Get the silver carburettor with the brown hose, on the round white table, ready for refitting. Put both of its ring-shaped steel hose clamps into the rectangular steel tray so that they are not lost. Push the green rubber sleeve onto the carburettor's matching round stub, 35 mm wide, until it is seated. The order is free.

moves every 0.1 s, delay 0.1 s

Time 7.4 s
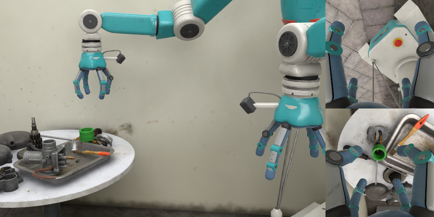C514 R447554507500600501422501437074t500456623i543500624m500543624r457500624e519498516 L560563395501600501438500578126t500573623i573500623m500427623r427500623e592489332

R500518500e499520501 L500519500e497523497
R500518500e499520502 L500519500e497523498
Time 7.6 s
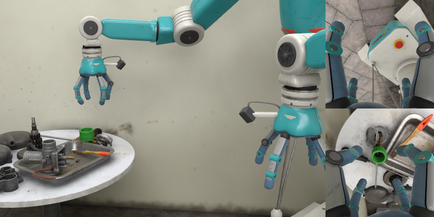C514 R447559507500600501422501437074t500456623i543500624m500543624r457500624e519503516 L560567395501600501438500578126t500573623i573500623m500427623r427500623e591494331

R501519500e500520502 L500519500e496523498
R500518500e500519502 L500518500e496522497
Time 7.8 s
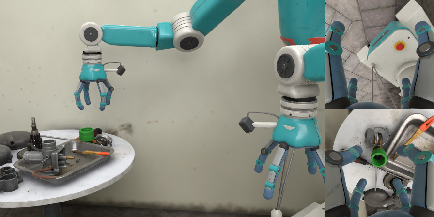C514 R447563507500600501422501437074t500456623i543500624m500543624r457500624e518507517 L560571395501600501438500578126t500573623i573500623m500427623r427500623e590499331

R500518500e499518503 L500518500500500501500e496523497
R500517500e499518504 L500517500e496523497
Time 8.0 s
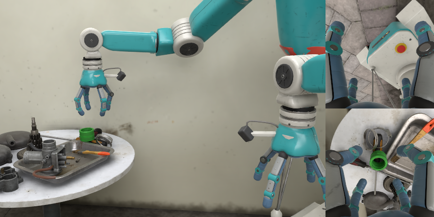C514 R447567507500600501422501437074t500456623i543500624m500543624r457500624e518511517 L559576395500600501438500578126t500573623i573500623m500427623r427500623e589504330

R500513500e500517504 L500513500e495521496
R500507500e500512504 L500508500e496515498
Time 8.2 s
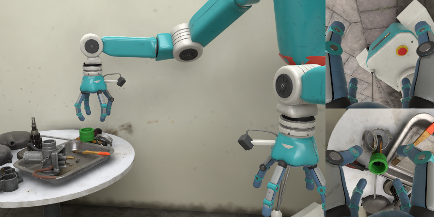C514 R447571507500600501422501437074t500456623i543500624m500543624r457500624e518515518 L559580395500600501438499578126t500573623i573500623m500427623r427500623e588509329

R500503500499500500500e500505503 L500503500e498507499
hold
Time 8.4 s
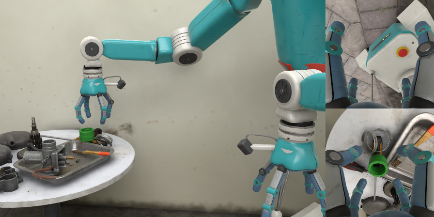C514 R447573507500600501422500437074t500456623i543500624m500543624r457500624e518518519 L559581395500600501438499578126t500573623i573500623m500427623r427500623e587513329

R501500500 L500500500
L500500500
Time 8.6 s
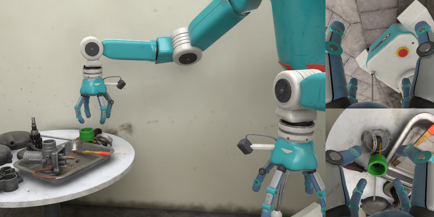C514 R447573507500600500422500437074t500456623i543500624m500543624r457500624e518518519 L559581395500600500438499578126t500573623i573500623m500427623r427500623e587513328

hold
hold
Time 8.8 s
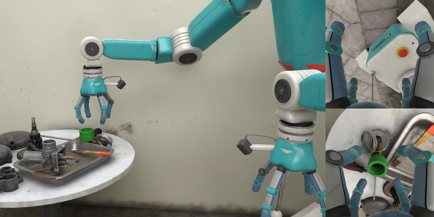C514 R447573507500600500422500437074t500456623i543500624m500543624r457500624e518518519 L559581395500600501438499578126t500573623i573500623m500427623r427500623e587513328

R493502502t500501499i498500499m500498499r502500499
R486506504t500505500i493500499m500493499r507500499
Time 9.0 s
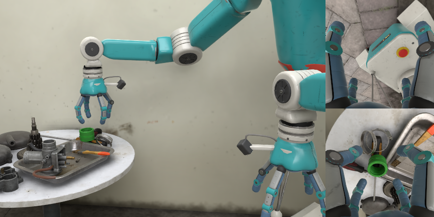C514 R446573507500600500422500437074t500456623i543500624m500543624r457500624e518518519 L559581395500600501438499578126t500573623i573500623m500427623r427500623e587513328

R483511505t500503500i497500500m500497500r503500500
R483515505500500501500t500505500i495500500m500495500r505500500
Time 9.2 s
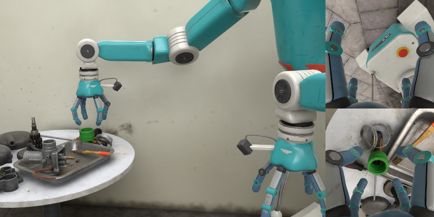C514 R443575508500600500422500437068t500459623i540500623m500540623r460500623e515518517 L559581395500600501438499578126t500573623i573500623m500427623r427500623e587513328

R489518504t500501500i499500500m500499500r501500500
R496519502t500505499i493500499m500493499r507500499
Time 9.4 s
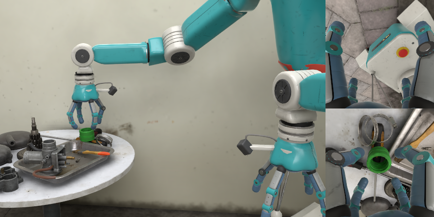C514 R439579509500600500422500437065t500461623i539500623m500539623r461500623e512517514 L559581395500600501438499578126t500573623i573500623m500427623r427500623e587513329

R500517501t500503500i498500500m500498500r502500500
R500513500i495500499m500495499r505500499
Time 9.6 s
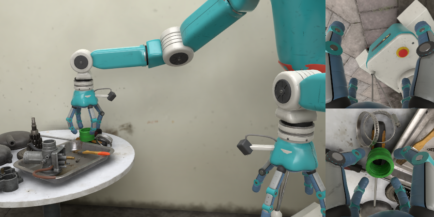C514 R439583509500600500422500437060t500462623i536500623m500536623r464500623e510518512 L559581395500600501438499578126t500573623i573500623m500427623r427500623e587513329

R500507500i501500500m500501500r499500500
R501502500
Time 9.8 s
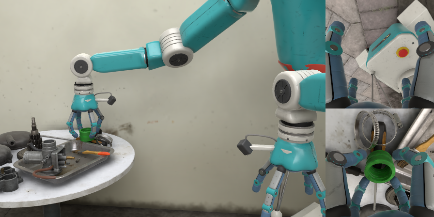C514 R439586509500600500422500437057t500464623i535500623m500535623r465500623e510519511 L559581395500600501438499578126t500573623i573500623m500427623r427500623e587513329

Rm500502501
Rt500504501i497500501m500497501r503500501
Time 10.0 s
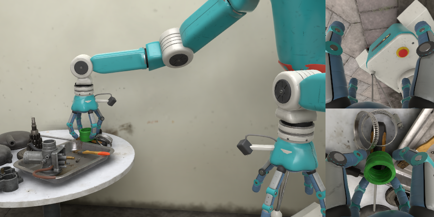C514 R439586509500600500422500437058t500464623i536500623m500536623r464500623e510519510 L559581395500600501438499578126t500573623i573500623m500427623r427500623e587513329

Rt500512500i489500500m500489500r511500500
Rt500512500i489500500m500488500r511500500
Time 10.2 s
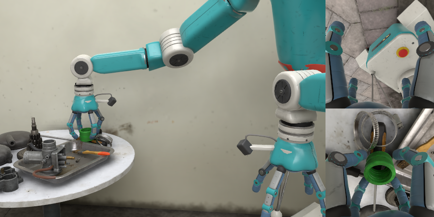C514 R439586509499600500422500437056t500466623i535500623m500535623r465500623e510519510 L559581395500600501438499578126t500573623i573500623m500427623r427500623e587513329

Ri488500500m500488500r512500500
Rt500503499i496500499m500495499r503500499
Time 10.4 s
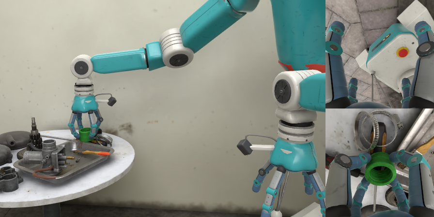C514 R439586509499600500422500437043t500473624i529500623m500529624r472500623e510519510 L559581395500600501438499578126t500573623i573500623m500427623r427500623e587513329

Rt500505497i493500497m500492496r506500497
hold
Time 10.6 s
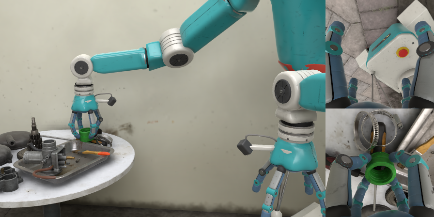C514 R439586509499600500422500437042t500473624i529500624m500528624r472500624e510519510 L559581395500600501438499578126t500573623i573500623m500427623r427500623e587513329

Rm500493497
hold
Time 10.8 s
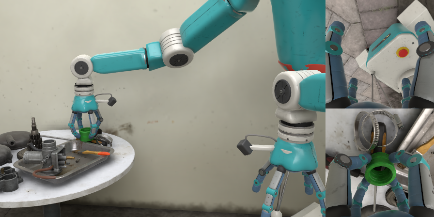C514 R439587509500600500422500437041t500473623i528500623m500528623r472500622e510519510 L559581395500600501438499578126t500573623i573500623m500427623r427500623e587513329

Rt500504499
hold
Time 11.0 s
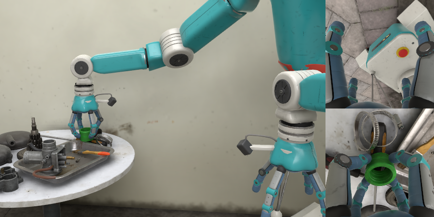C514 R439587509500600500422500437041t500473622i528500623m500528623r473500622e510519510 L559581395500600501438499578126t500573623i573500623m500427623r427500623e587513329

R500497500
R500488498
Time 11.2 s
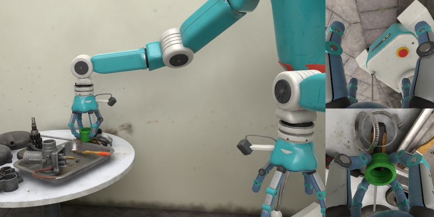C514 R439586509500600500422500437041t500473623i528500623m500528623r473500622e510519510 L559581395500600501438499578126t500573623i573500623m500427623r427500623e587513329

R499478495
R498467490
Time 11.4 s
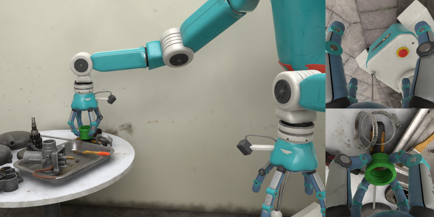C514 R439583508499600500422500437041t500473623i528500623m500528623r473500622e510518511 L559581395500600501438499578126t500573623i573500623m500427623r427500623e587513329

R497459485
R494460476500500502500
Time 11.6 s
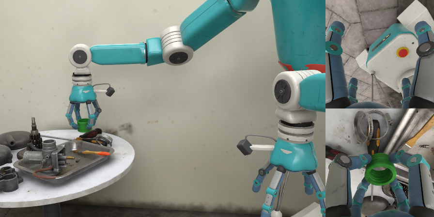C514 R438576506499600500422499437041t500473623i528500623m500528623r473500622e510517513 L559581395500600501438499578126t500573623i573500623m500427623r427500623e587513329

R491469467500500504500
R489479459500500506500
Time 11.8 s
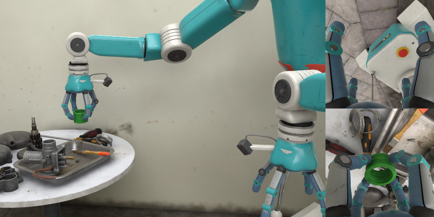C514 R436568500497600500422498437041t500473623i528500622m500528623r473500622e509516513 L559581395500600501438499578126t500573623i573500623m500427623r427500623e587513329

R488489454501500508500
R488494452501500509500
